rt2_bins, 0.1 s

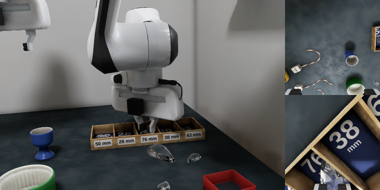R 666 -190 33, 0 0 -100, -58 -81 0, 13. L 633 120 250, 0 0 -100, 0 -100 0, 80. Camera 3 -205 267, 97 3 -22, 2 -100 -4

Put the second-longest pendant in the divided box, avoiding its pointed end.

0 128 128 128 128 127 109 212 128 128 128 128 128 128 0
